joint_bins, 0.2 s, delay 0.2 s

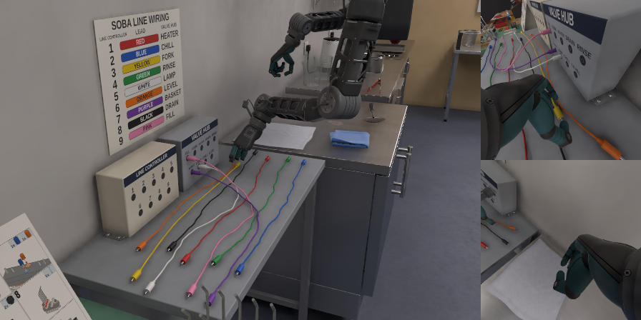R joints -9 68 -21 142 32 -75 57, 335 -258 264, -21 1 -98, 98 0 -21, 4, tips 17 33 106, 18 61 108, 6 43 74, -10 40 66. L joints 6 7 -45 81 -25 -80 134, 451 87 32, 32 -24 -91, -25 -95 16, 33, tips 16 -14 108, 15 -80 109, 6 -44 74, -10 -40 66. Torso joints 629. Base. Camera 83 1600 672, 21 -90 -39, -97 -23 0

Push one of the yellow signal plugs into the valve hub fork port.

128 128 128 128 128 128 128 12 128 128 128 128 128 128 128 128 128 128 128 128 128 151 119 145 137 151 100 29 128 126 128 128 133 129 128 128 128 128 128 128 128 128 128 128
